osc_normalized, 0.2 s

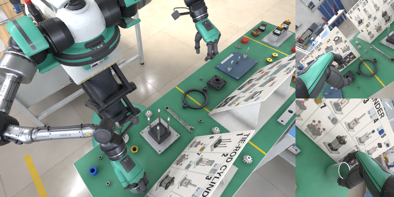R 580 -201 85, 1 -21 -98, 99 12 -2, 50, tips 15 14 124, 24 80 125, 7 79 125, -10 43 56, -22 41 51. L 422 319 219, 1 0 -100, -100 9 -1, 40, tips 15 -20 124, 24 -74 125, 6 -74 125, -10 -40 66, -21 -39 60. Base. Camera 756 -223 733, -50 34 -80, 65 76 -8

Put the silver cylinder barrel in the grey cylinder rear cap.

[-0.017, 0.033, 0.197, 0.000, 0.000, -0.007, 0.27, 0.000, 0.000, 0.000, 0.000, 0.000, 0.000, 0.000, 0.000, 0.000, 0.000, 0.000, 0.000, 0.000, 0.000, 0.000, 0.000, 0.000, 0.000, 0.000, 0.000, 0.000, 0.17, 0.000, 0.000, 0.000, 0.000, 0.000, 0.000, 0.000, 0.000, 0.000, 0.000, 0.000, 0.000, 0.000, 0.000, 0.000, 0.000, 0.000, 0.000]
